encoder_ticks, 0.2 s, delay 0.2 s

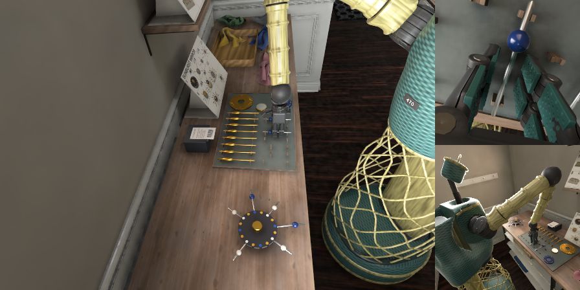R joints 126 32 7 129 -102 -25 102, 517 -305 31, 0 0 -100, -35 -94 0, 29. Torso joints 719. Camera 869 554 966, -4 -68 -73, -97 20 -13
3486,2407,2130,3516,883,1765,3209,29,719

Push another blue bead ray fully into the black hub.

3486,2408,2130,3516,882,1765,3210,0,719
